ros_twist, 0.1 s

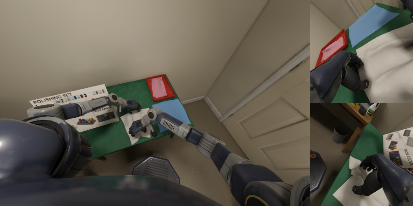R 302 171 38, -1 2 -100, -47 88 2, 62, tips 15 8 124, 21 85 126, 4 85 125, -12 86 122, -28 88 109. L 471 262 15, 1 -1 -100, -54 84 -2, 44, tips 15 -17 124, 21 -76 125, 4 -76 125, -12 -77 121, -28 -79 109. Base. Head 12 56. Camera 103 17 755, 55 12 -83, 21 -98 0

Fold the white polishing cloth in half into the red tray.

right_twist: {linear: {x: 0.002, y: -0.006, z: 0.017}, angular: {x: 0.00, y: 0.00, z: 0.00}}
right_gripper: {position: 0.063}
right_thumb: {thumb_x: 0.000, thumb_y: 0.009, thumb_z: 0.000}
right_index: {index_x: 0.000, index_y: 0.000, index_z: 0.000}
right_middle: {middle_x: 0.000, middle_y: 0.000, middle_z: 0.000}
right_ring: {ring_x: 0.000, ring_y: 0.000, ring_z: 0.000}
right_little: {little_x: 0.000, little_y: 0.000, little_z: 0.000}
left_twist: {linear: {x: 0.001, y: -0.002, z: 0.026}, angular: {x: 0.00, y: 0.00, z: 0.00}}
left_gripper: {position: 0.044}
left_thumb: {thumb_x: 0.001, thumb_y: -0.015, thumb_z: 0.000}
left_index: {index_x: 0.000, index_y: 0.000, index_z: 0.000}
left_middle: {middle_x: 0.000, middle_y: 0.000, middle_z: 0.000}
left_ring: {ring_x: 0.000, ring_y: 0.027, ring_z: 0.000}
left_little: {little_x: 0.000, little_y: 0.026, little_z: 0.000}
cmd_vel: {linear: {x: 0.000, y: 0.000}, angular: {z: 0.00}}
head: {pan: 0.00, tilt: 0.00}
